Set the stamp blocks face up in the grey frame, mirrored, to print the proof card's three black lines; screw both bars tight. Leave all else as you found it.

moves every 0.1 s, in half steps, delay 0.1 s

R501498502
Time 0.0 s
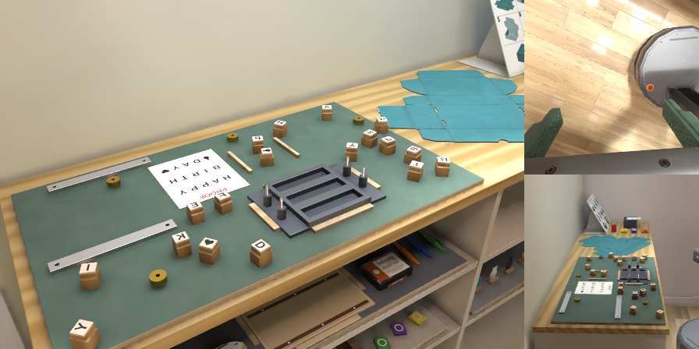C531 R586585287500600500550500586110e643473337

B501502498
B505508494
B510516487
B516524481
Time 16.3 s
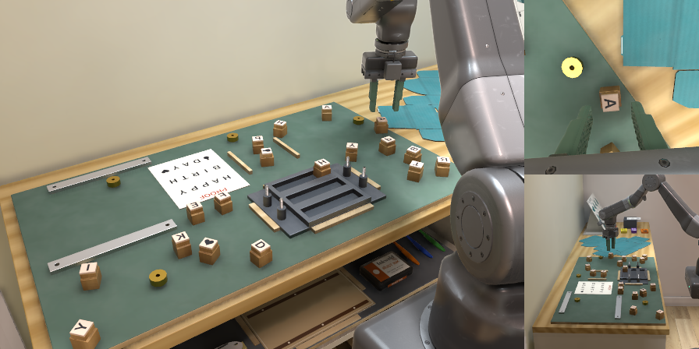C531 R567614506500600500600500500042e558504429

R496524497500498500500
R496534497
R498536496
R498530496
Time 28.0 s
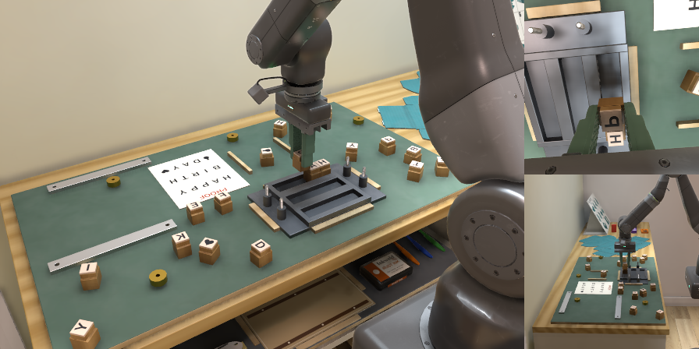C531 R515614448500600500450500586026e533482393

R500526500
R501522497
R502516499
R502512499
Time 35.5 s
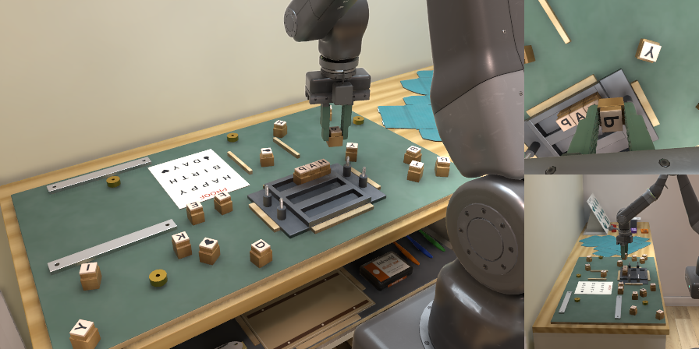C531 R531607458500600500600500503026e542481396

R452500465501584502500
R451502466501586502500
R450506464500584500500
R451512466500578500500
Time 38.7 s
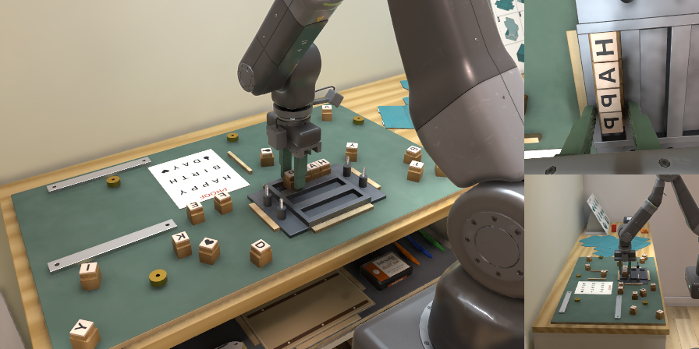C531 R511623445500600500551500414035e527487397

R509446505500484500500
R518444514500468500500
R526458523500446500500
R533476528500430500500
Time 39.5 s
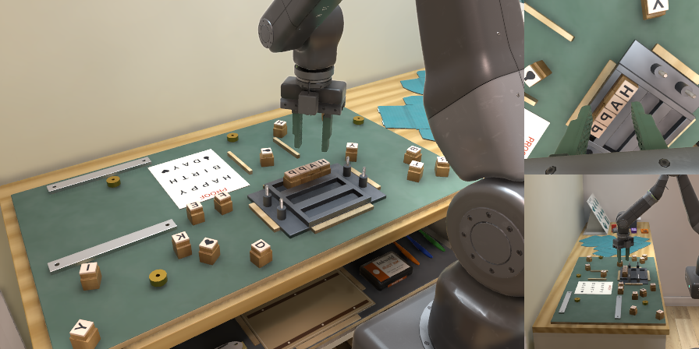C531 R521609455499600500596501473042e537481394

R540498532502420499500
R538498533502420499500
R538500533500420500500
R539500530499420498500
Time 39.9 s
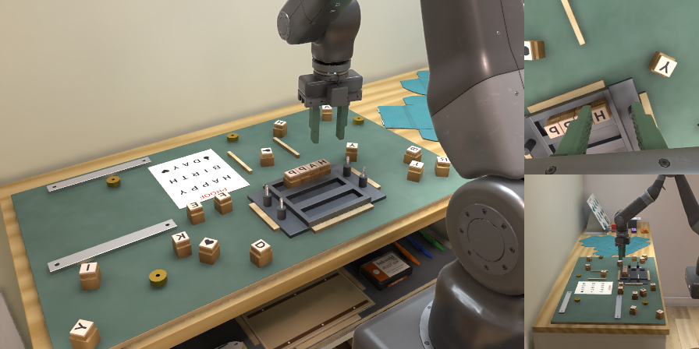C531 R530609462499600500594501533042e541483399

R539502530502420499500
R537504531502420499500
R538506533500420500500
R537510531500424500500
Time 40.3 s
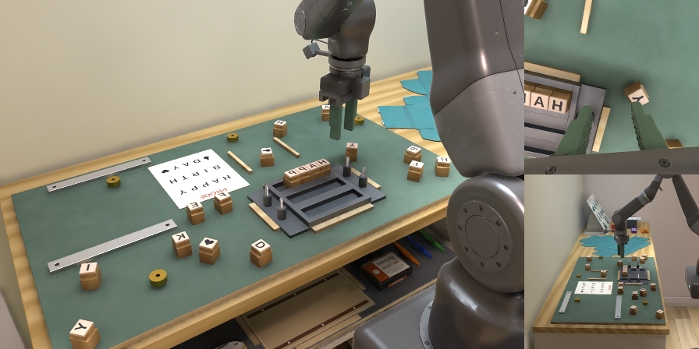C531 R538610470500600500559500581042e544485404

R531518523502444499500
R520520515502468499500
R511514508500486500500
hold
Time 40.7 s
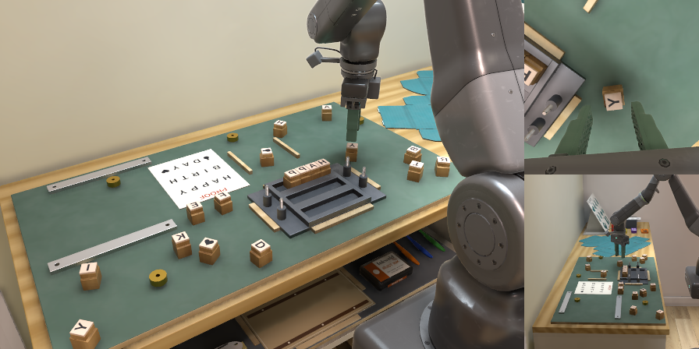C531 R544614474500600499526501596042e546488410

hold
hold
hold
R499512498500498500500
R498524496
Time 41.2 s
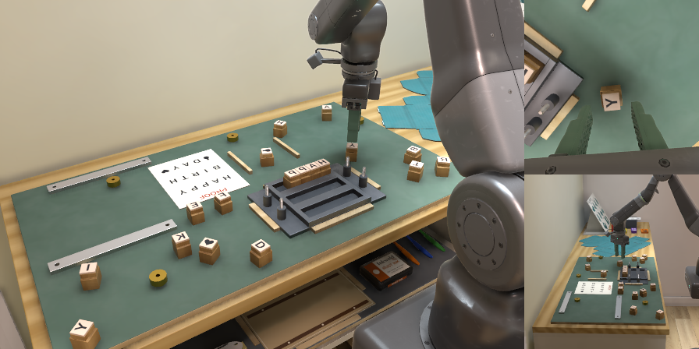C531 R544614475500600499526501597042e546489410

R498534496500498500500
R499536498502498499500
R500532500
R499524498500498500460
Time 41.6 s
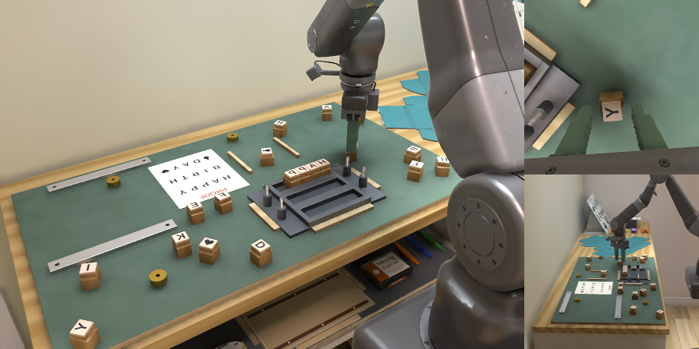C531 R544621475500600500524500597042e545492414

R501512497500500500460
R501504497500500500460
hold
R499500498500500500462
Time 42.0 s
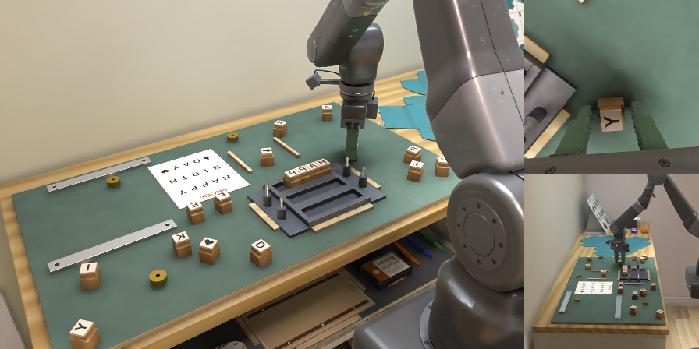C531 R544625475500600500524500597038e544494416

hold
hold
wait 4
R501480497
R498460496500504500500
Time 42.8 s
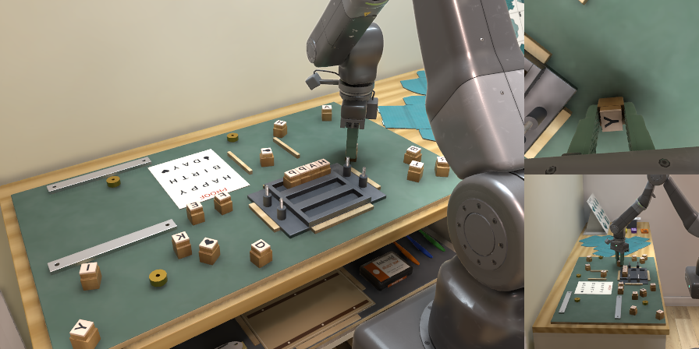C531 R544625475500600500524500597026e544494416

R494442492500518500500
R487434486500536500500
R475442476500558500500
R465460468500572500500
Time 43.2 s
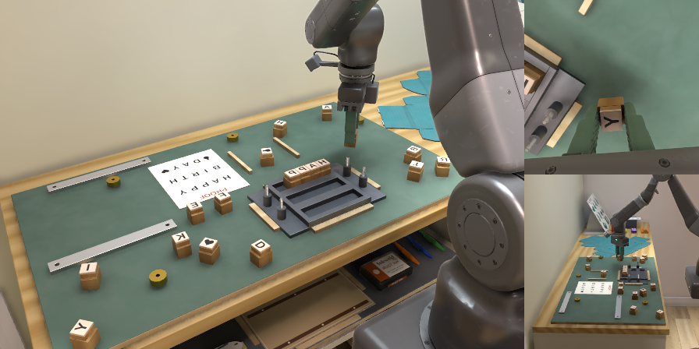C531 R543614473500600500537500593026e546488409

R459476464500578500500
R455486461500582500500
R454492458501582502500
R454496458501580502500
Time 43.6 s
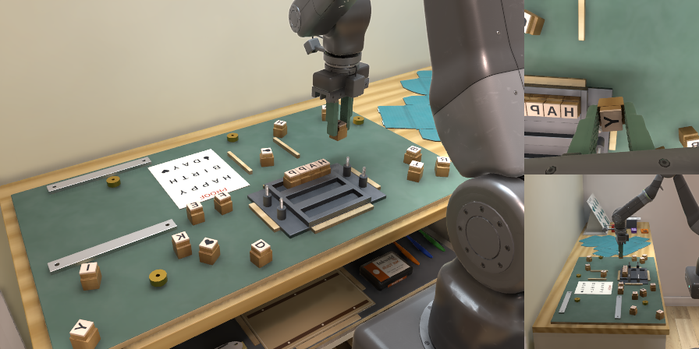C531 R534608466500600500582500557026e543484401

R454498458500582500500
R454498460500582500500
R455498457498582501500
R455500457499582503500
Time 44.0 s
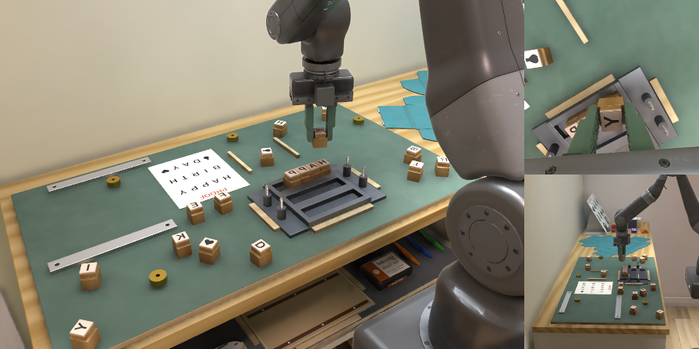C531 R523607458500600500600500499026e539481395

R454500460501580502500
R454502460500580500500
R454506458500580500500
R456512459500576500500
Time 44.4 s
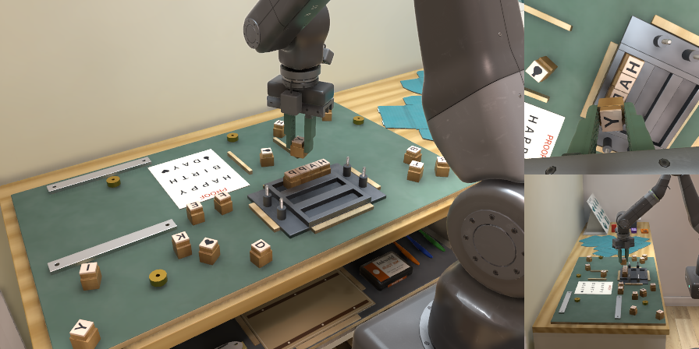C531 R513607449500600500582500442026e535480390

R467518467500554500500
R479522479501528502500
R490514489501510502500
R498504496
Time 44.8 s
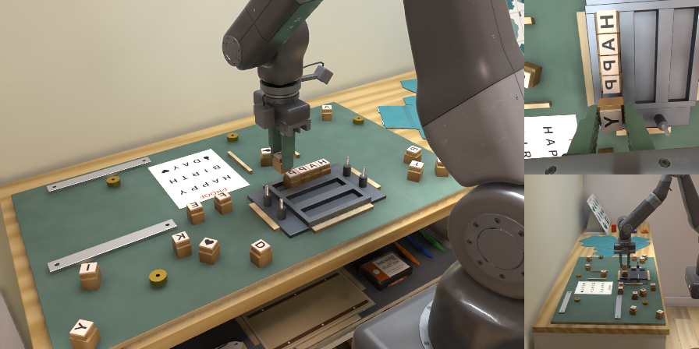C531 R505611442500600501552500415026e530481389

hold
hold
R502514499
R502526499500502500500
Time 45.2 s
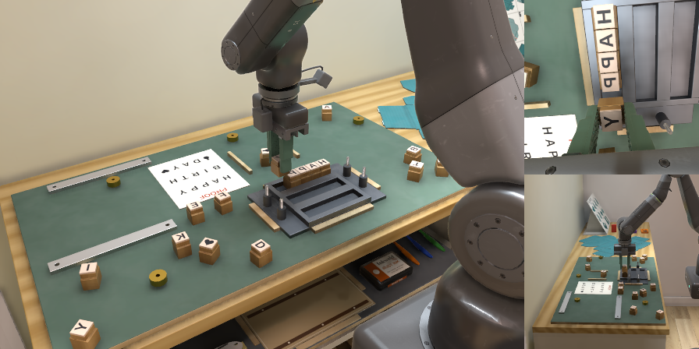C531 R505612442500600501551500414026e529481389

R504528498
R502522499
R504516498
R503514501
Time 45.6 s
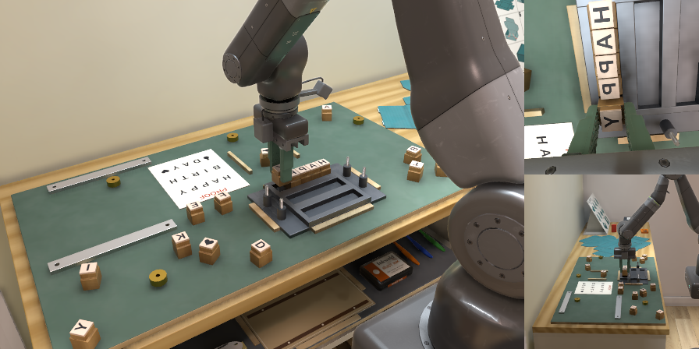C531 R505618442500600500550500414026e527484392

R503512501
R502512499
R501512497
R501512497
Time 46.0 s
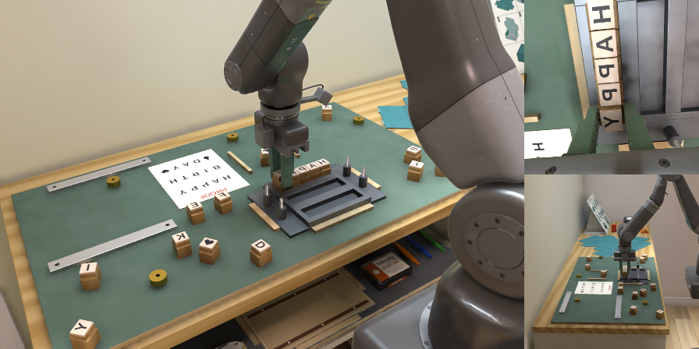C531 R505621442500600500550500414026e525486394

hold
R502500499
hold
hold
R502498499500500500510
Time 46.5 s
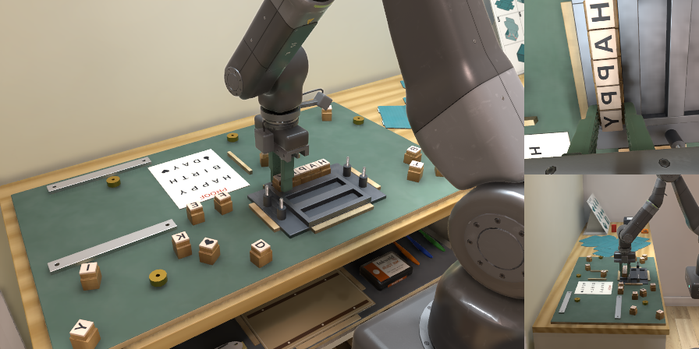C531 R505623442500600500550500414026e524487395

R502498499500500500509
hold
R501500497
hold
hold
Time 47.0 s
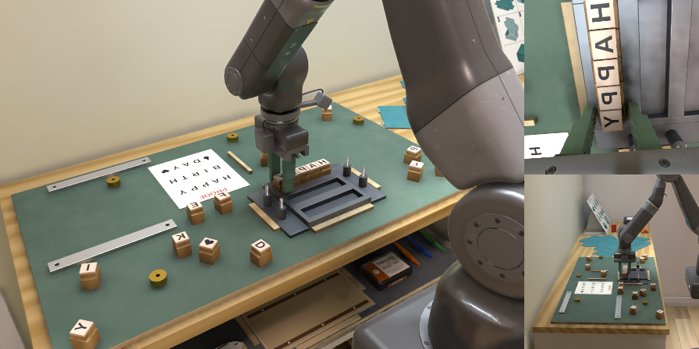C531 R505623442500600500550500414035e524487395

hold
R502478499
R504458500500500500507
R518444505500498500500
R535442512500496500500
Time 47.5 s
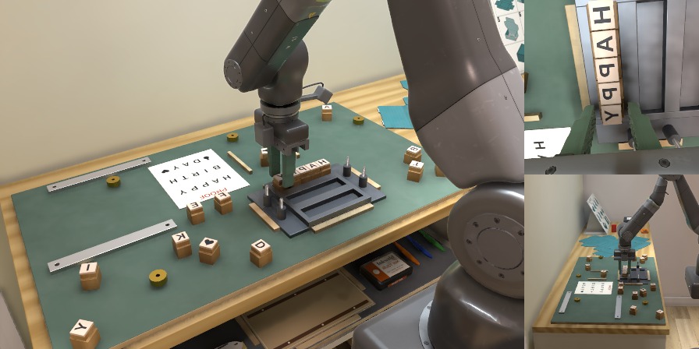C531 R506618442500600500550500414035e527484393

R561456522500490500500
R583476530500486500500
R594490535500484500500
R598496538500484500500
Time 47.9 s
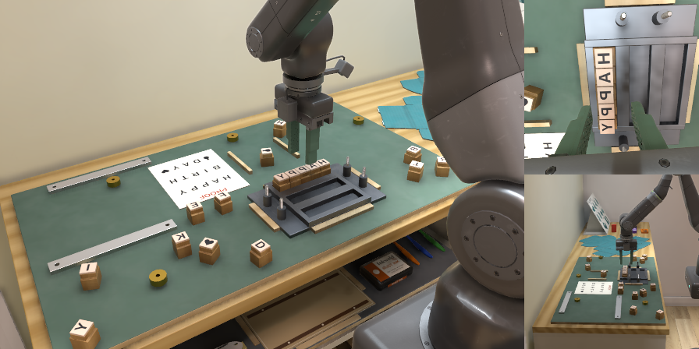C531 R515610446500600500555500417042e536480390

R599498537500484500500
R599500537500482500500
R599500537501482497500
R599500537501482497500
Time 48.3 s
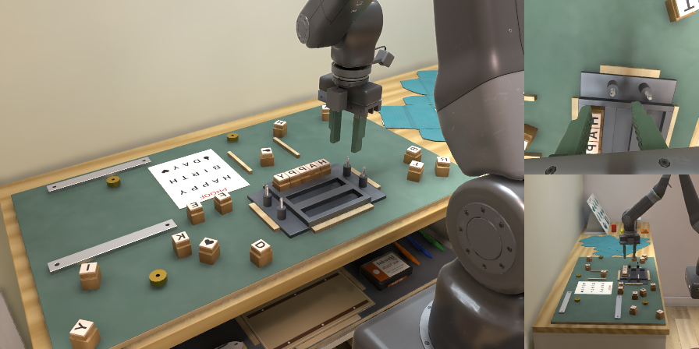C531 R539609455499600500566500425042e546480395

R599500535502482499500
R597502536500484500500
R593506533499486498500
R583512531501488497500
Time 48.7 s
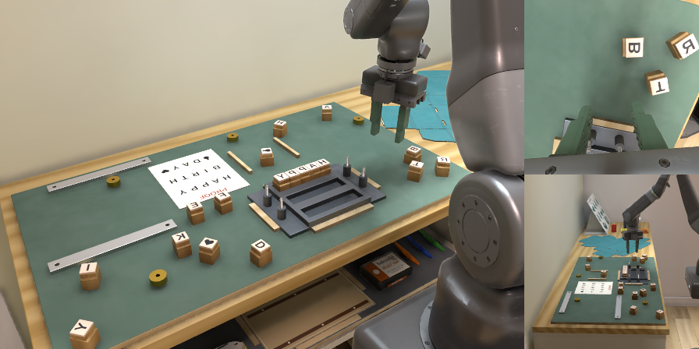C531 R561609463499600500576501435042e556482401

R559520521502492499500
R534522511
R512514503502498499500
R502504499
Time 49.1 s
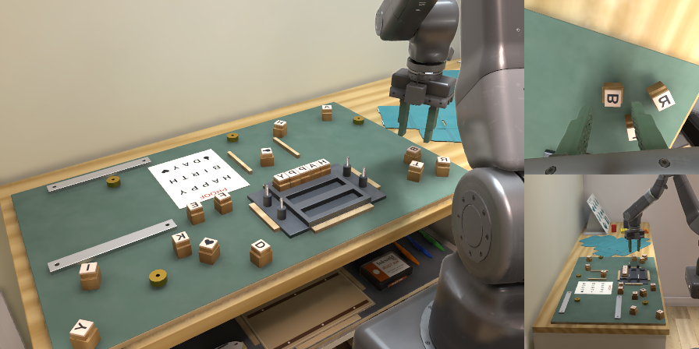C531 R575613468499600500580500439042e562485408

hold
hold
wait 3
R498498496
hold
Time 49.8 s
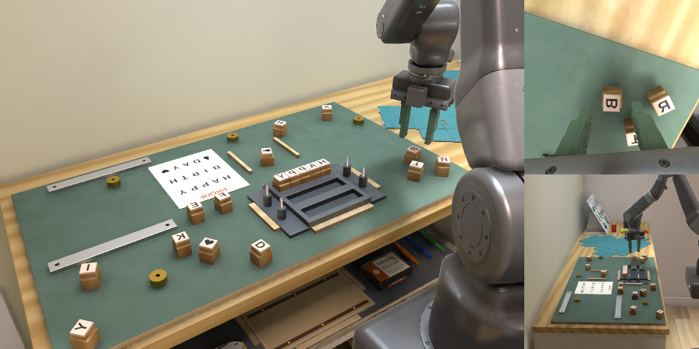C531 R575614468500600500580500440042e562486408

hold
hold
R499510498500508500500
R499524498500516500500
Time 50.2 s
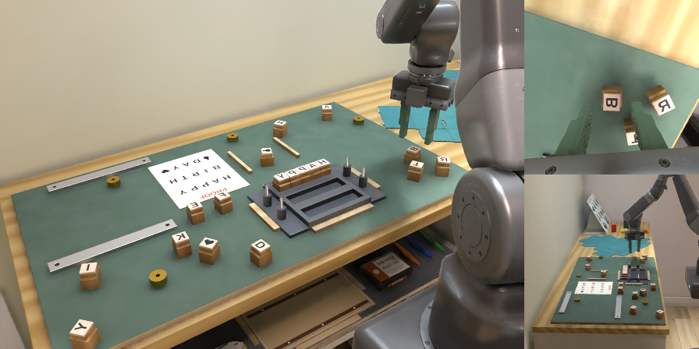C531 R575614468500600501580500439042e562485408

R502534499500518500500
R501536497500514500500
R499532498
R499522498500502500460
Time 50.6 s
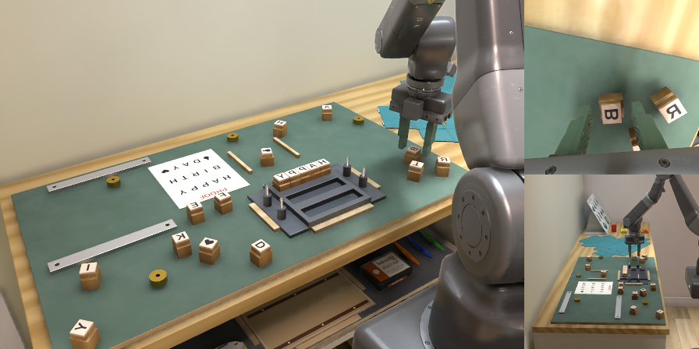C531 R575622468500600500572500431042e562489413

R501512497500500500460
R500504496500500500460
R498500496
R499500498500500500464
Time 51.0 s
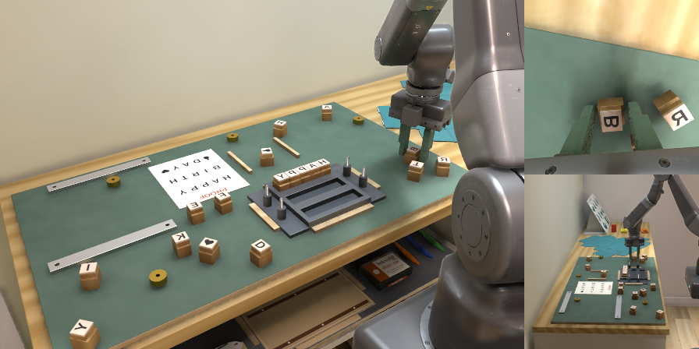C531 R575625468500600500572500431036e562491416

hold
hold
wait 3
R499478498
R498456496
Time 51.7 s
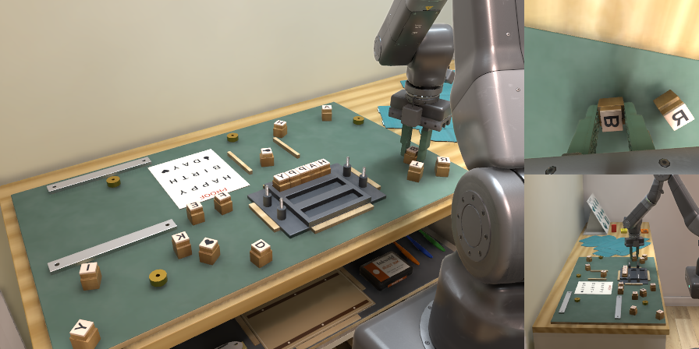C531 R575624468500600500572500431026e561491416

R489436492502504499500
R476430482500506500500
R452440469500510500500
R429460458500514500500
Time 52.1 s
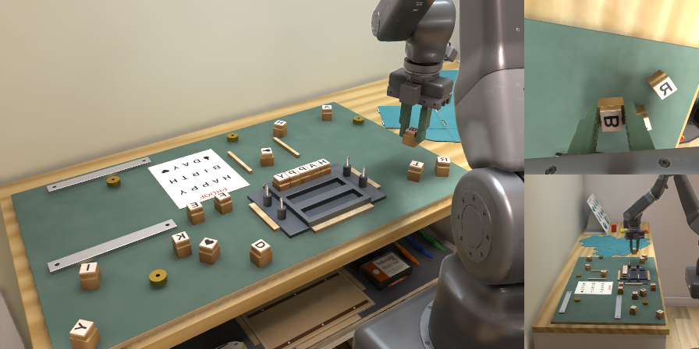C531 R571611466500600500570500428026e561484407

R414478450500516500500
R410492445500516500500
R407498444500516500500
R407500444499516503500
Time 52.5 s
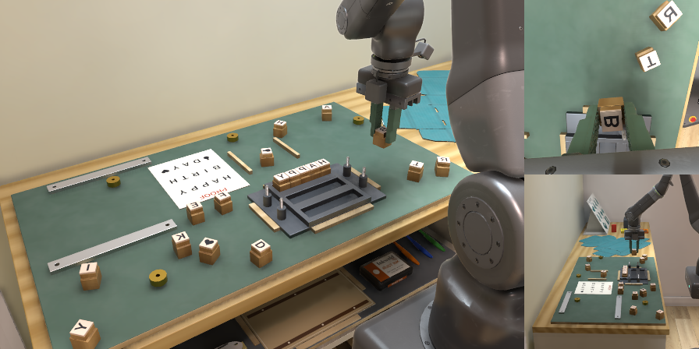C531 R553607456501600500561500420026e553479396

R413506446499516503500
R422512453500514500500
R443520467500510500500
R466524480
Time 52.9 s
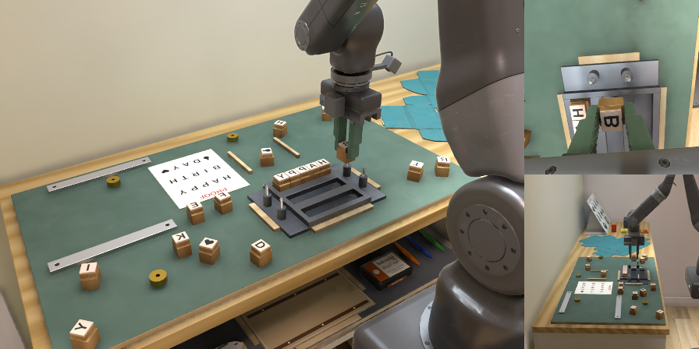C531 R534609445501600500551500414026e545477389

R487516491
hold
hold
hold
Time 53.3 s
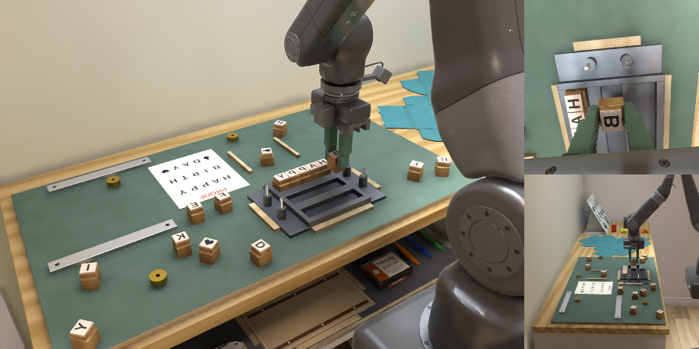C531 R531612444500600500550500414026e542478390

hold
hold
R502500499
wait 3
R502514499
R501530497500502500500
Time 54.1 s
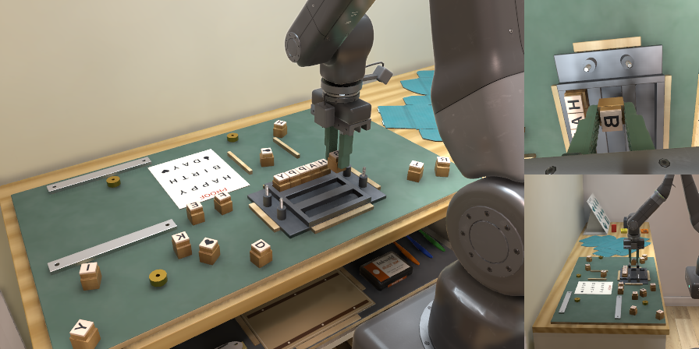C531 R531612444500600500551500414026e542478390

R501534497
R501528497
R502520499
R500516500
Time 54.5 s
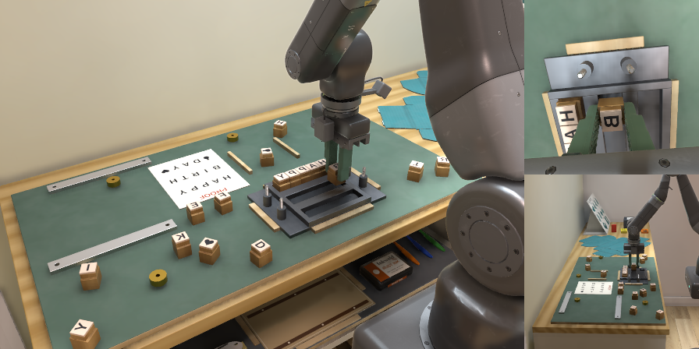C531 R532619444500600500550500413026e539481395

R502512499
R504510500
R504506500
R503504501
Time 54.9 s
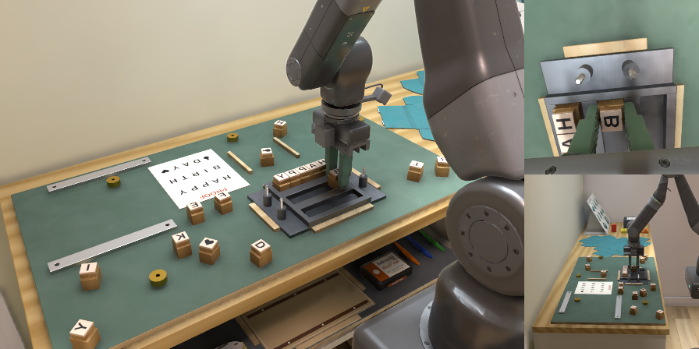C531 R532622444500600500550500413026e538483398

R502502499
hold
hold
R504500498500500500510
R504500498500500500509
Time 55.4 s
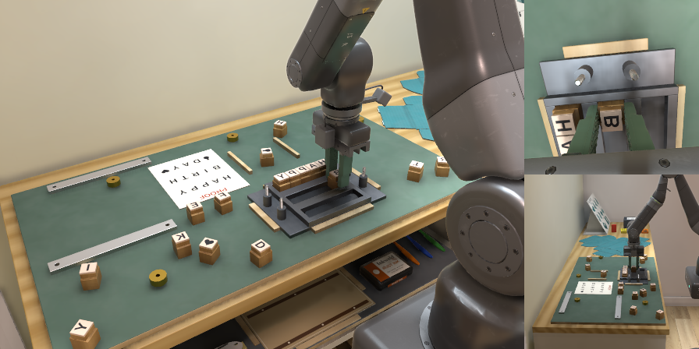C531 R532623444500600500550500413026e538483399

hold
hold
hold
hold
hold
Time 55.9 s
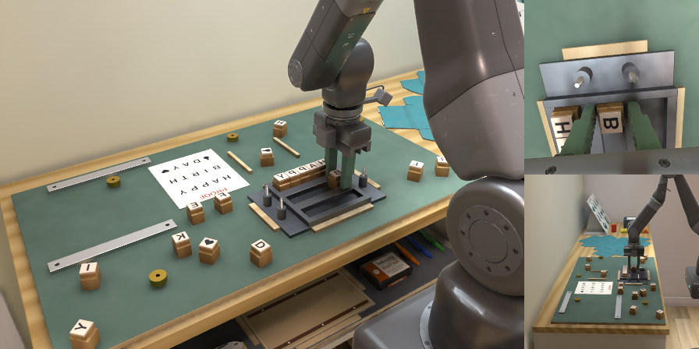C531 R532623444500600500550500413035e538484399

hold
R499480498
R496460497500498500507
R487444491500496500500
R474442482500490500500
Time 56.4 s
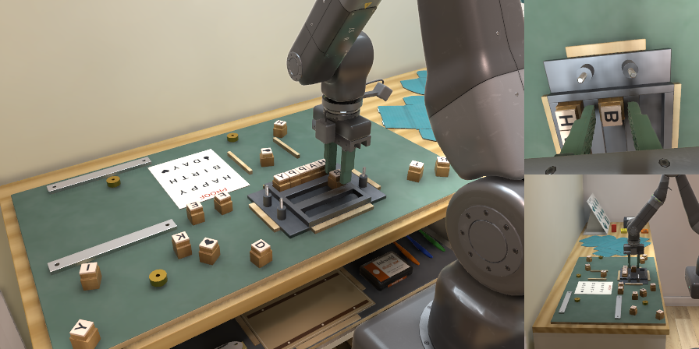C531 R532619444500600500550500414035e539481396

R450456468500470500500
R428476456500450500500
R418490448500438500500
R414496445500428500500
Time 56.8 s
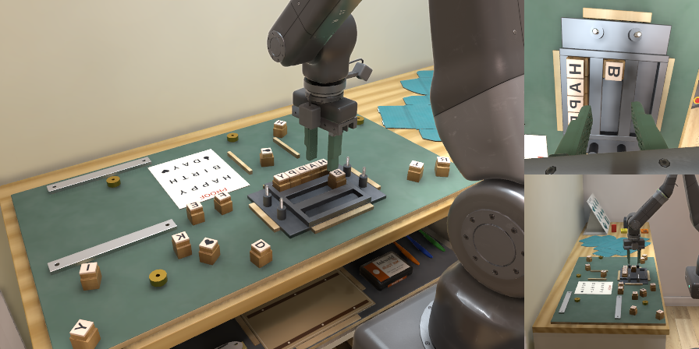C531 R524610439500600500564500423042e539477385

R413498446501424502500
R411498447499424503500
R413500446498424501500
R413500446498424501500
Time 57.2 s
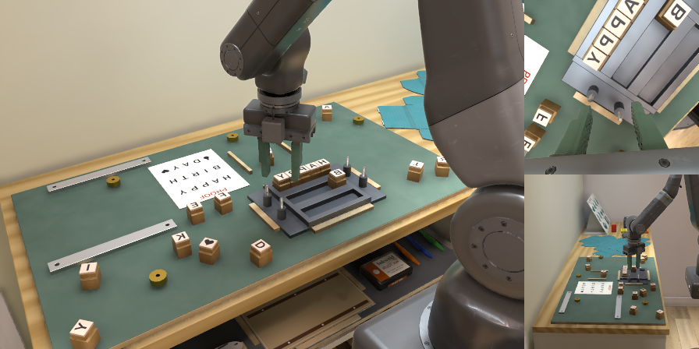C531 R502609427500600500596500474042e531477378

R413500446498424501500
R413500446500424500500
R413498448501424502500
R413498448499426503500
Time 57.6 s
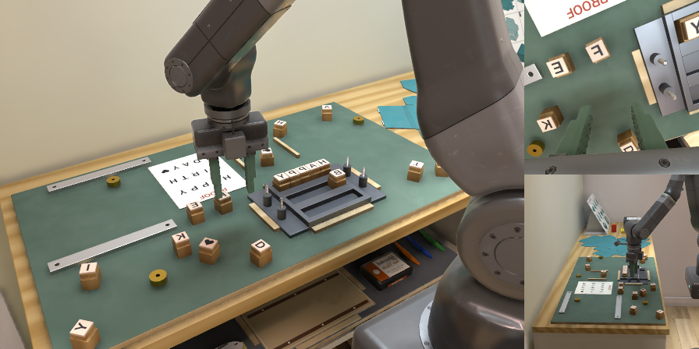C531 R482609415501600500595499531042e523479373

R413500446498426501500
R413500446498424501500
R413498448500424500500
R415498447500424500500
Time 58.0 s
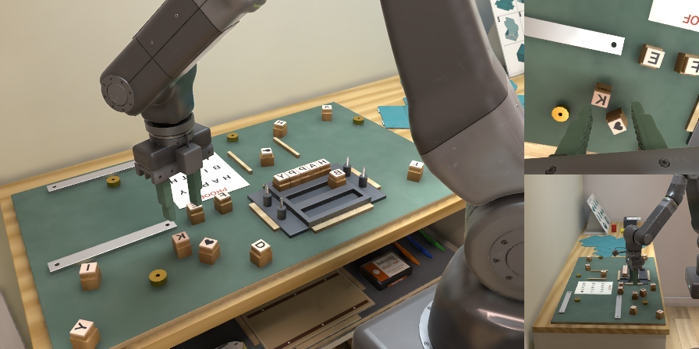C531 R462609404500600500563500578042e513482367

R415500447498424501500
R415502447499428503500
R420506452499440503500
R430512456500454500500
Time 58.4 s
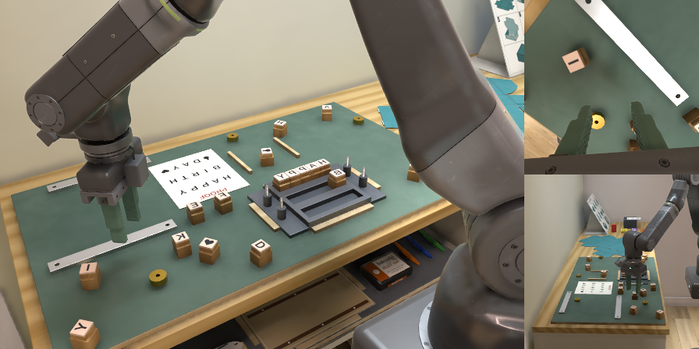C531 R443609393500600500511500599042e503487362

R451520470500474500500
R474522482499490503500
R489514492
hold
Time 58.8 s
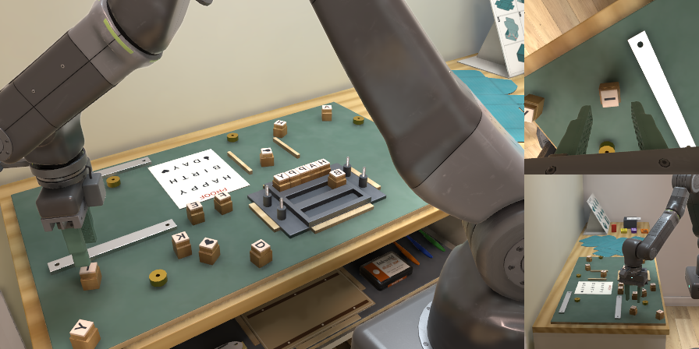C531 R431614386500600500488500599042e495493359

R503498501500500500500
hold
R503500501
R502512499
R504524500500498500500
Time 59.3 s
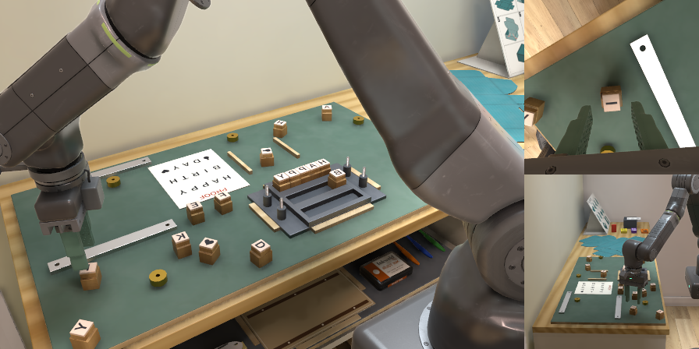C531 R431614386500600500487500599042e495494359

R504532500
R503534501
R502532499
R502524499500500500460
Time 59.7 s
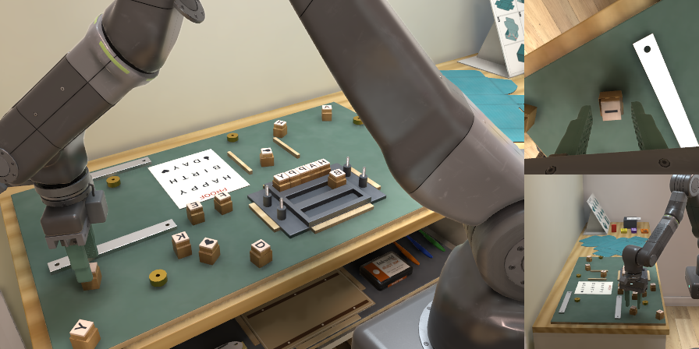C531 R431621386500600500487500599042e491497360

R502512499500500500460
R502504499500500500460
hold
hold
